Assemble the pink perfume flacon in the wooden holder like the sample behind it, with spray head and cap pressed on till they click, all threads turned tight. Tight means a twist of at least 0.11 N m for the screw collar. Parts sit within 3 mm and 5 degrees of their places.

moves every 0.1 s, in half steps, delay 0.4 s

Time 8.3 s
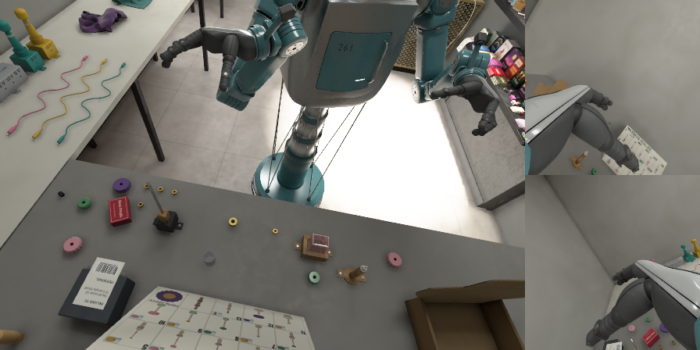C555 R478572355460523411408487538096t515488623i521606624m504606625e492627414 L619585363415509449449500586096t515512623i521394624m504394625e669634454

hold
R500502500 L500502500
R500508500e512514498 L500510500e494512500
R500518500e520528497 L501520498e488526497
R501528498e521538496 L501528498e487536495
R501536498e519544495 L501534498e487542495
R500544500e519552497 L500542500e488548497
R500550500e519556501 L500550500e488552502
R501554498e517558505 L500554500e490552504
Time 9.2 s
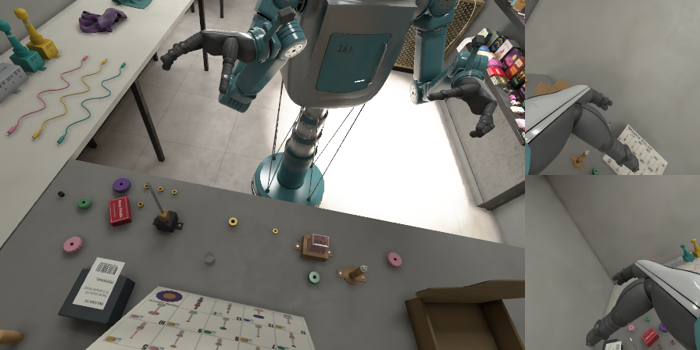C555 R478575356460523411408487538096t515488623i521606624m504606625e495632414 L619588363415509449448500586096t515512623i521394624m504394625e667639454

R500554496502500501500e513554501 L500552500e490550503
R500550494e506550496 L500546500e493548497
R501550492504500501500e503546493 L498542499502500501500e494548493
R502554490e502546494 L501542498e494548493
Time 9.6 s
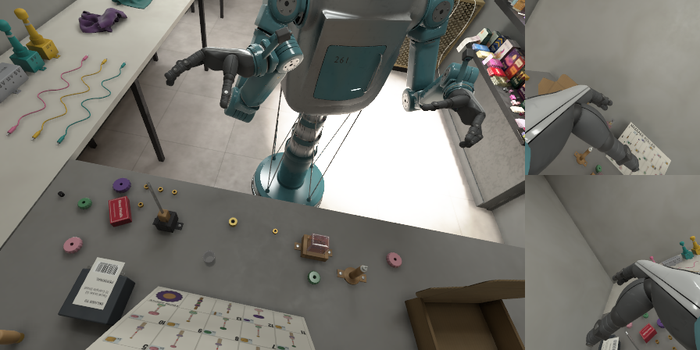C555 R478584355460523411408487538096t515488623i521606624m504606625e499644414 L619597363415509449448500586096t515512623i521394624m504394625e665650454

R503556488504500500500e501548496 L501544498e495548496
R503558488504500500500e501548498 L500546500e496548499
R503554488504500500500e501546496 L500544500e497548497
R503552488504500501500e500546494 L501544496e496546494
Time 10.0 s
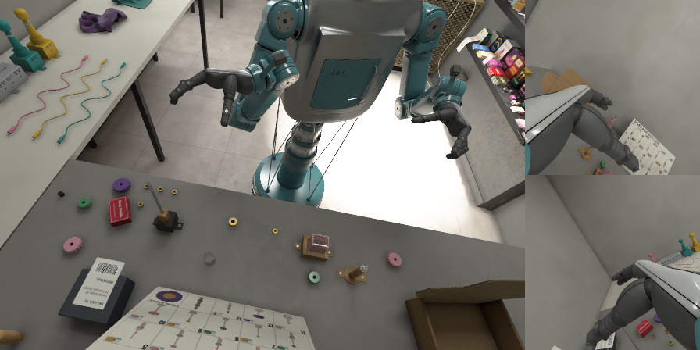C555 R478597354460524411408486537096t515488623i521606624m504606625e500654413 L619608362415509449448499586096t515512623i521394624m504394625e663660453

R503554488504500501500e501548496 L501552492502500501500e498546495
R503556488504500501500e500548496 L502556490504500500500e500546496
R503558488504500500500e501548496 L502560490506500500500e501546496
R503556488504500500500e500546494 L502558490e501546496
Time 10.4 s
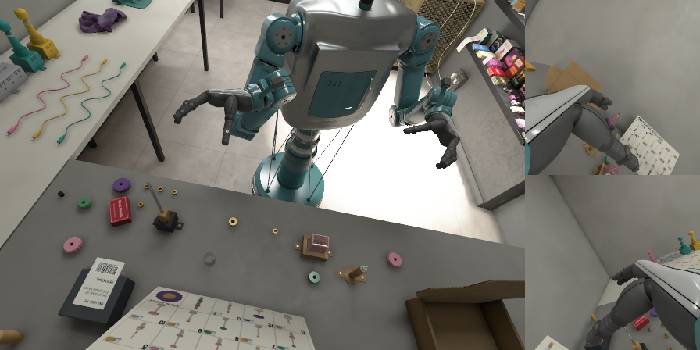C555 R478607351460527412408485537096t515488623i521606624m504606625e500664413 L619617362415509449448499586096t515512623i521394624m504394625e662670453

R501558486506500500500e501548496 L500562489504500501500e501546498
R501558486506500502500e501548498 L503562488506500502500e501546498
R503556486506500502500e501548496 L503560488506500500500e500546496
R503556488e500546494 L503558488504500500500e500546494
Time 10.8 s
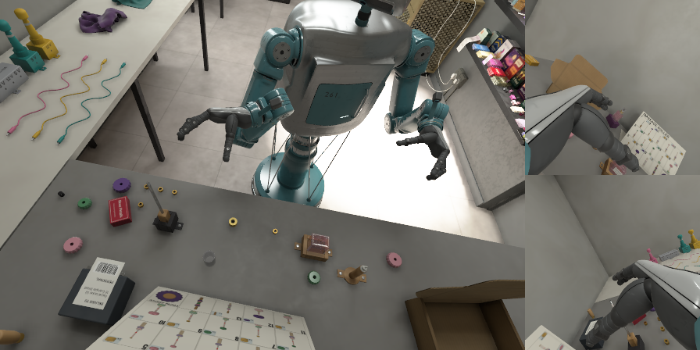C555 R479620349460529413408483536096t515488623i521606624m504606625e500674412 L620629360415510449448497586096t515512623i521394624m504394625e663680452

R503560486504500500500e500548496 L503564488504500500500e501548498
R501560486506500500500e500548496 L503564488506500502500e501546498
R503560486506500500500e501548496 L503562488506500502500e501546498
R503558486506500502500e501548496 L503560488506500500500e501546496
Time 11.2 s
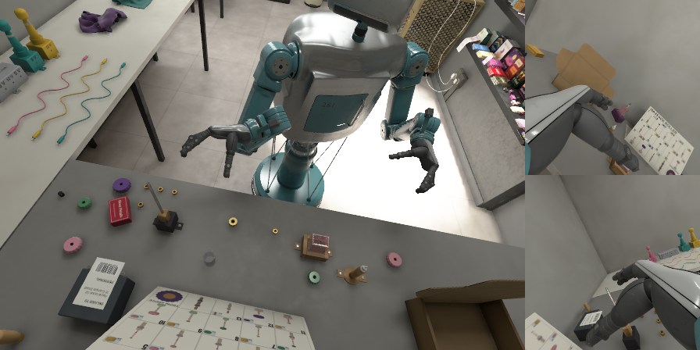C555 R480632346460532414409480536096t515488623i521606624m504606625e500684411 L620642358415512449448493585096t515512623i521394624m504394625e662690451

R503560486506500502500e501548496 L503562488506500500500e501546496
R501560486506500500500e500548494 L503562488506500502500e501546496
R501558487506500500500e501548492 L500562489506500502500e501546496
R503552488506500500500e501546487 L501556492506500500500e501546492
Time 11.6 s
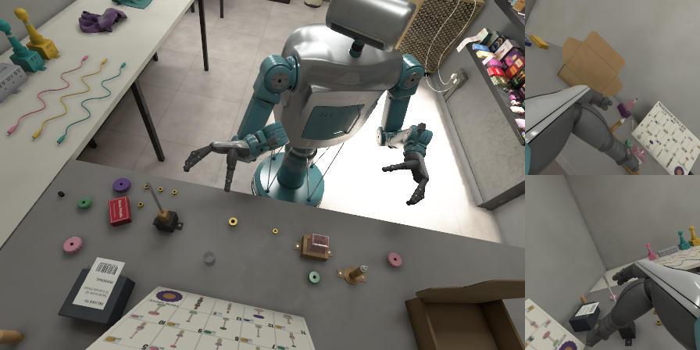C555 R480645343460535415409479535096t515488623i521606624m504606625e500694410 L621655355414513450449490585096t515512623i521394624m504394625e663699451

R502542490e500542483 L501544492e501544486
R501528492502500501500e498528488 L502530494502500501500e500530489
R501514496e500514496 L501516498e500514496
L500504500
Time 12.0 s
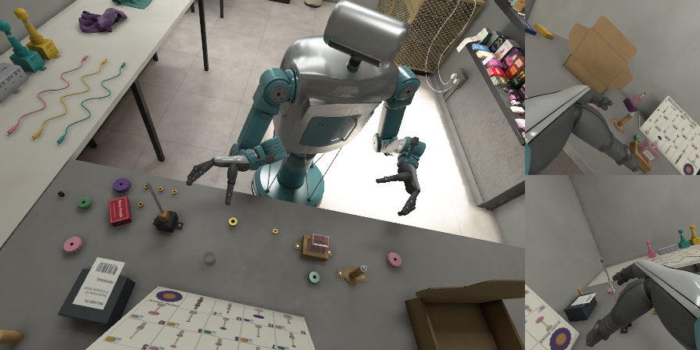C555 R480657340459538417409476534096t515488623i521606624m504606625e501704409 L621668353414514450449485585096t515512623i521394624m504394625e663709450

hold
hold
hold
hold
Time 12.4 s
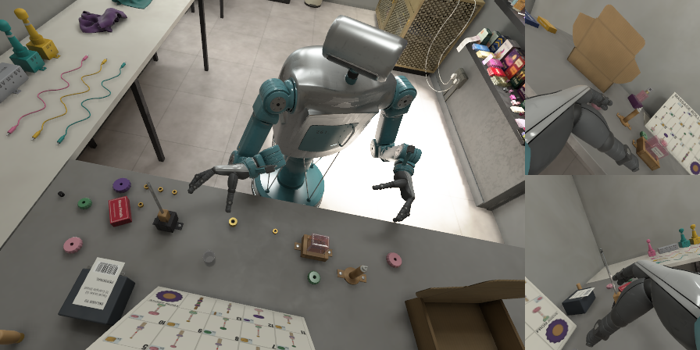C555 R481662339459539418409476534096t515488623i521606624m504606625e500708407 L621673352414514451449484584096t515512623i521394624m504394625e663713448

B502499496
B507498484
B514495467
B520492451
B524490440
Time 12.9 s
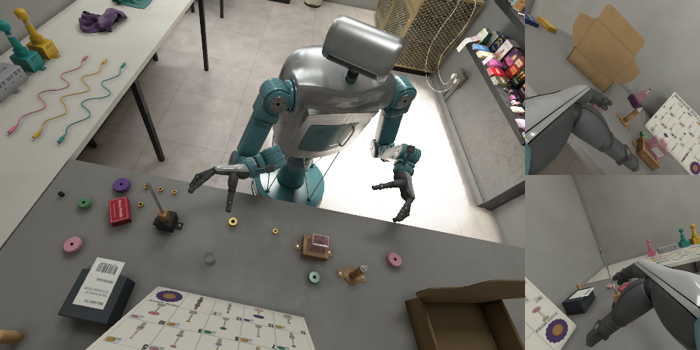C555 R480662339459539418409476534096t515488623i521606624m504606625e500708407 L621673352414514451449484585096t515512623i521394624m504394625e663713448

R498502499 B526489435
B526489436
B523490443
B518492454
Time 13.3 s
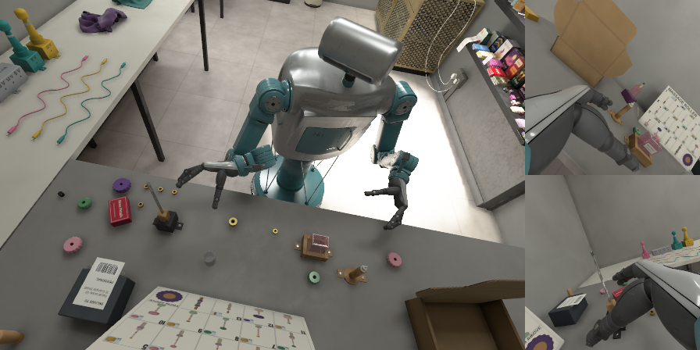C555 R461662345448539424414476546096t515488623i521606624m504606625e490708410 L602673339408514463461484591096t515512623i521394624m504394625e657713429

B512495469
B506498486
hold
hold
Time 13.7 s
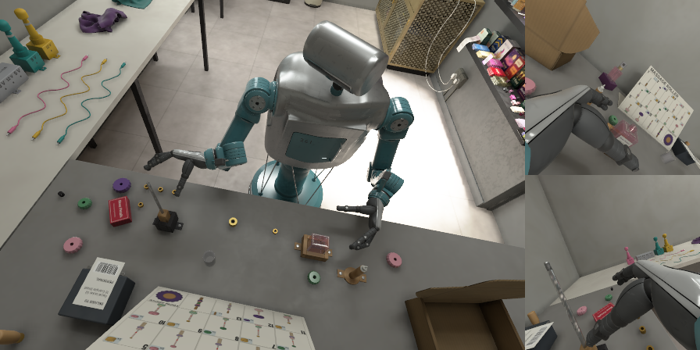C555 R440662356437540433423476559096t515488623i521606624m504606625e478708416 L578674327404515478476484596096t515512623i521394624m504394625e645713405

hold
hold
hold
hold
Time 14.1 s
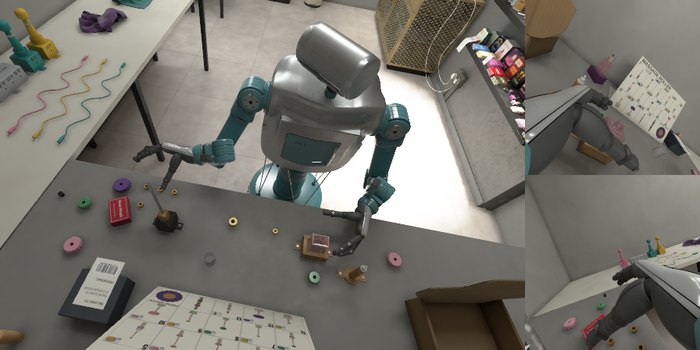C555 R435662359434539436425476562096t515488623i521606624m504606625e476708416 L572673324403514482479484597096t515512623i521394624m504394625e643713402

Li499500500m500505500
Li497500500m500529496
Li496500500m501553477
Li495500500m502553460
Lm502532455
Lm501511471
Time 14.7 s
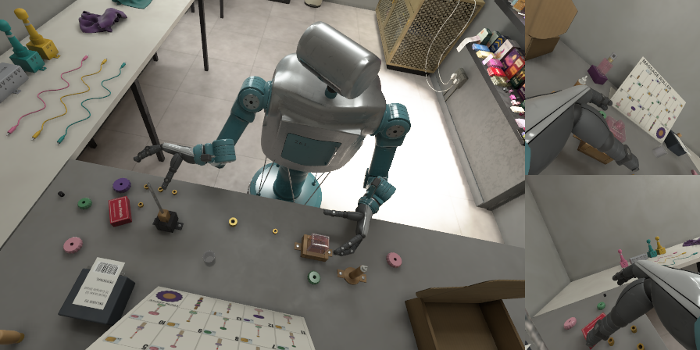C555 R435662359434539436425476562096t515488623i521606624m504606625e476708416 L572673324403514482479484597096t515512623i521394624m504397625e643713402

Lm500501489
Lm500500496
hold
hold
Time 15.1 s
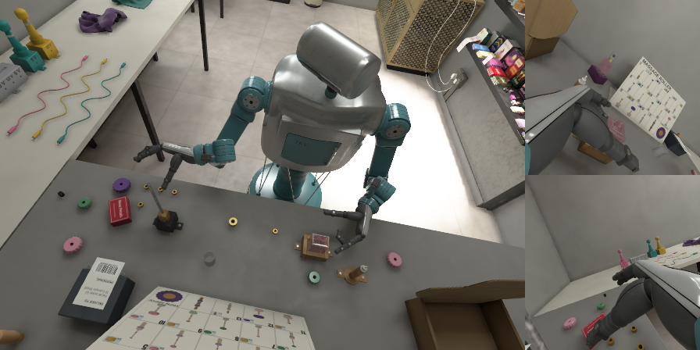C555 R435662359434539436425476562096t515488623i521606624m504606625e476708416 L572673324403514482479484597072t515512623i515395624m506456578e643713402

Ri501500500
Ri502500500m501500500
Ri502500500m502500500
Rm502500500
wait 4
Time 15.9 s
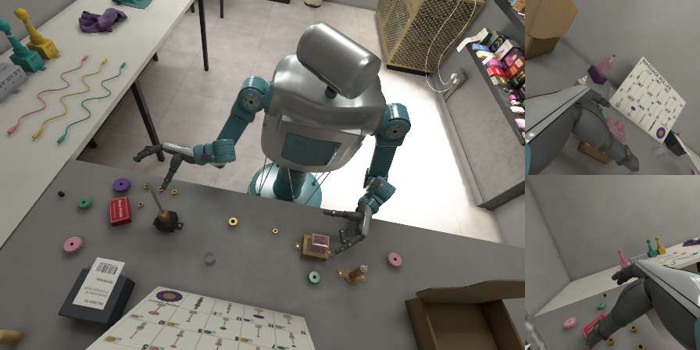C555 R435662359434539436425476562096t515488623i523606624m506606625e476708416 L572674324403514482479484597072t515512623i515395624m506456574e643713402

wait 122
R503492499501500498500t500504501i501492501m500495500e507500483 L508486490481502484500t500495502i500510502
R503486497504500495500t500510501i501486501m500489500e511498468 L516474483461506469500t500490502i500516502
R506480496507500494500t500511501i500486501m500488500e513494456 L519470480453508462500t500489501i500516501
R507478499507502494500t500513500i500489500m500488500e513490451 L516474483451510461500t500488500i500511500
R507474499507502494500t500512500i500489500m500488500e512486444 L513476484451514461500t500490500i500511500
R510472497507500492500t500512500i500489500m500488500e513482441 L513480484454516460500t500489500i500512500
R512470498508498490500t500511500i500496500m500489500e519480436 L513482484456518459500t500489500i500511500
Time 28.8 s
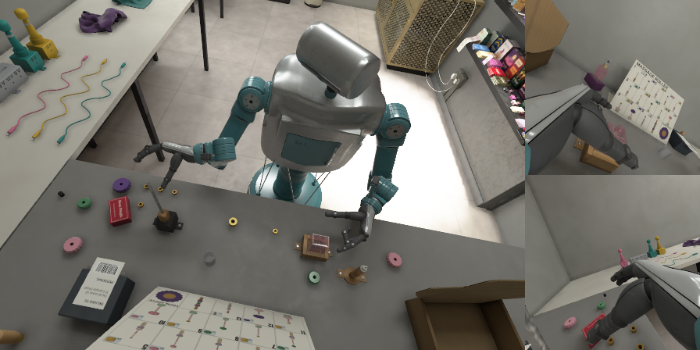C555 R436660358435543437424476561083t515497624i524592626m506597625e478708411 L575670322406528480482509598056t515503625i515409626m506456574e651710395

R511470500508500490500t500504500i500496500m500495500e525476432 L512482486456520459500t500490500i500505500
R511468500508500490500t500503500m500496500e530472430 L513482484458524460500t500491500i500505500
R510466497508500490500t500503500e530466430 L513484484458526460500t500502500i500502500
R510464497510500491500t501518498i499491499m500490498e530460430 L512484486461528458500t501488498i502517497m500500499
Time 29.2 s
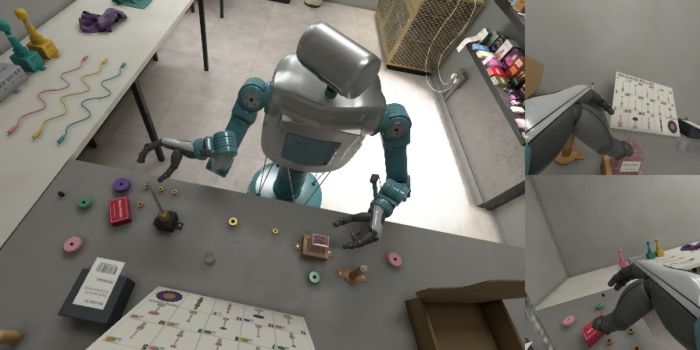C555 R438655358437549439424477560058t515509624i524581626m506584625e481704398 L577667319414545478498541591038t515492625i515422626m506456574e665699386

R512466498510500491500t500502500i500498500m500498500e531456433 L512486487463530457500t500499500i500501500m500500501
R512466496508500490500i500501500m500502500e532452435 L513486484465532458500t499495500m500500501
R499506497503500499500 L496508500512490513500t500486497i500508497m500500499e484534513
Lt503466489i504531488m500500497e473572526
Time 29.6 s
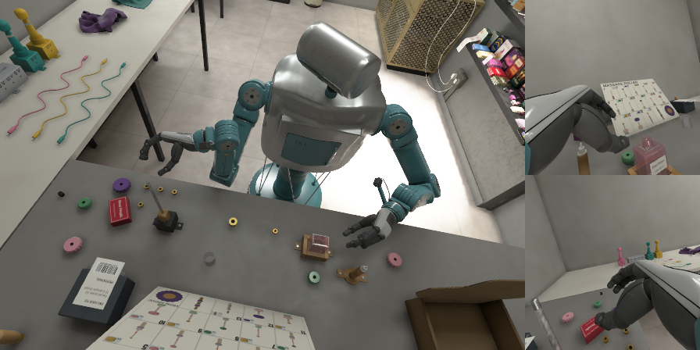C555 R440648358441557442422479559049t515515624i524578626m506578625e487697384 L580664315426563475529563573028t515485625i515427626m506456574e679681377

Ri500501500 L496510505516486519500t506454478i508543476
Rt500499500 Lt505465481i506529482m500500497
Lt504474485i504521487m500500497
R499502497500500500500 Lt499521505i497476507m500500502
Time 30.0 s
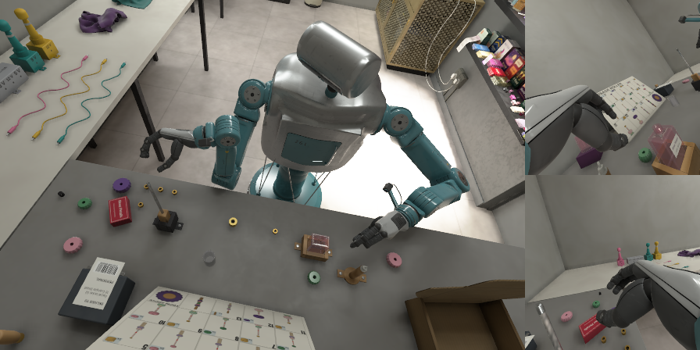C555 R440648358442559444422478558047t515516624i524578625m506578625e488697383 L581663315429566475536564568001t516466621i517444622m506456573e680680377

Lt500523505i498475507m500501504
hold
Li499490501m500500502
Lt500503500i499498500
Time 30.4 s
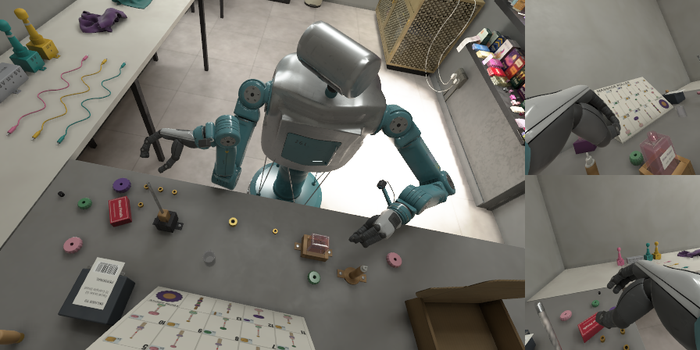C555 R441648358442559444422478558048t515516624i524578625m506579625e488697383 L581663315429565475535564568000t515459620i517448620m506456570e679680377

R493500497502500505500 L501498496497502497500
R477490499506500522500 L506488490485512483500t500499500i500501500
R462472502510500540500e469524550 L512478486475522471500
R459448501514500555500e471522551 L513474484473526465500
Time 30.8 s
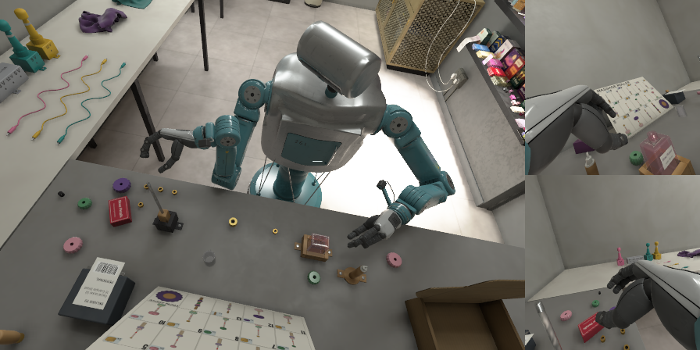C555 R441648358442559444422478558048t515516624i524578625m506579625e488697383 L581663315429565475535564568024t515480624i515426626m506457574e679680377

R462432491519498561500e458514550 L514480482474528464500i500501500
R473424483518496563500e437502555 L512486481474528464500t500499501
R483424478518492563500e428494562 L510488485475530464500i500501500
R496428473520490564500 L510492487478532463500t500499500
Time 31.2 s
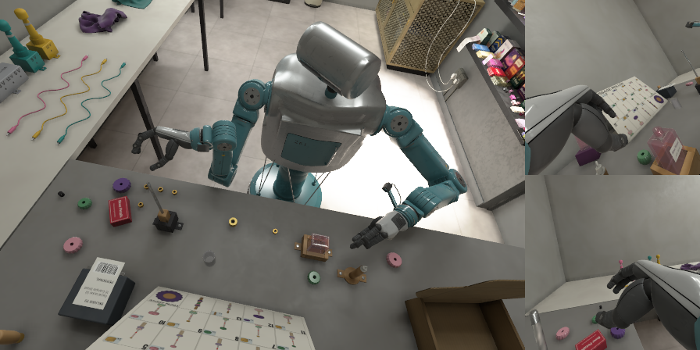C555 R432640358426543448433450555048t515516624i524578625m506579625e483701391 L583660312439575474557564551023t515480624i515426626m506457574e683669372

R506434468522488563500 L510494485478534463500
R519442462523484561500 L509498482480534464500
R528448457521482560500 L511500483483534463500
R538458455522480558500 L511502483485534462500
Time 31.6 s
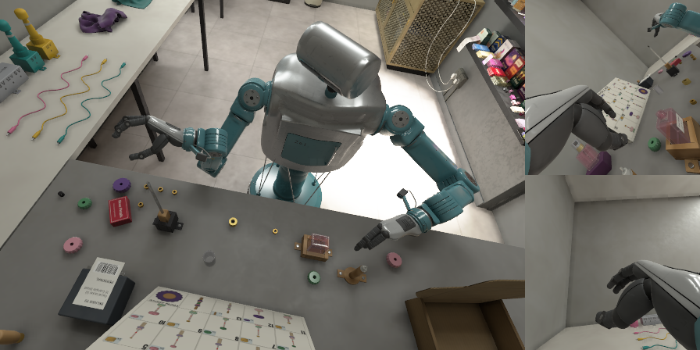C555 R429625354416517448457422544048t515516624i524578625m506579625e469700403 L586658308453583472579555528022t515479625i515427626m506457574e681662365

R546468454524480559500 L511504483485534462500
R555480453525476557500 L509510482487536462500
R560492453525474555500 L512512481489534463500
R561504455525474551500 L512514481492530467500
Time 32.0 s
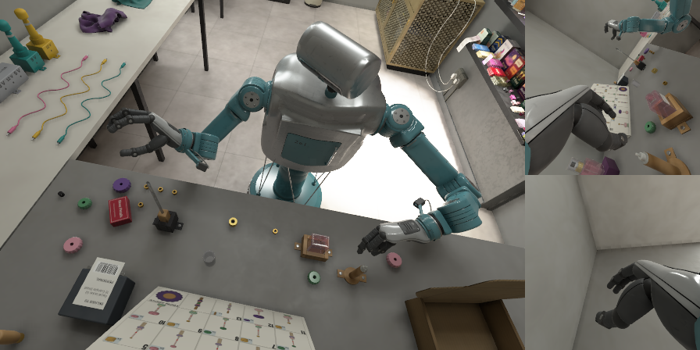C555 R435613345421490439491404527048t515516624i524578625m506579625e456694415 L589658305469590471594533500022t515478624i515427626m506457574e674658356

R560510464524474548500 L510514485494524472500
R550514473519478538500e480474529 L506510491498514484500
R538514481515484527500e491486518
R522508489507490514500e497494507
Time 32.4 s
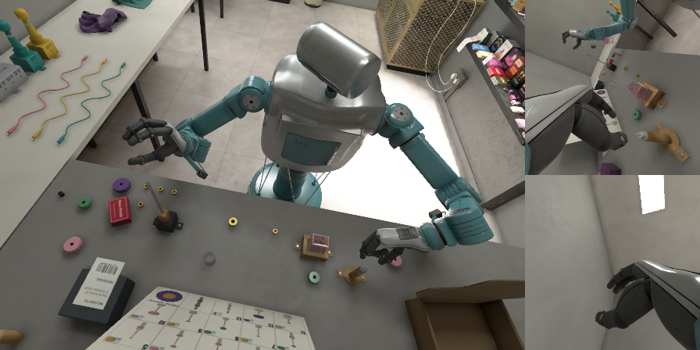C555 R448610335441474424527404511048t515516624i524578625m506579625e446685426 L592661301485594469597507475022t515478624i515427626m506457574e665652349

hold
R498500499500500500500
hold
R499500502
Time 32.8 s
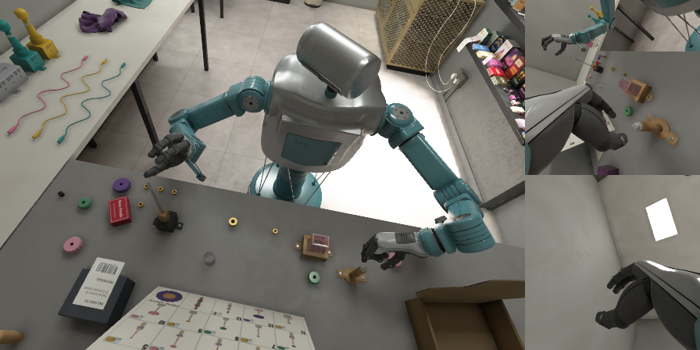C555 R457612330457472414546411506048t515516624i524578625m506579625e443681430 L593662300490594469595500469022t515478624i515427626m506457574e663651347

hold
hold
hold
R506500496502496501500
